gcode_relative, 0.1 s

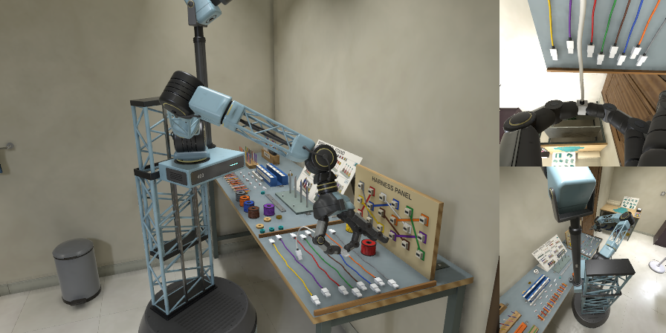R 878 -142 165, 40 -18 -90, 52 85 6, 11, tips 0 -19 156, 30 126 155, 0 15 160, -30 122 159. Base. Camera 1304 -1020 719, -63 72 -29, 76 65 -4

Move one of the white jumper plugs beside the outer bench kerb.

G91 G1 X4.6 Y-2.7 Z22.3 A0.0 B0.0 C0.0 S0.0
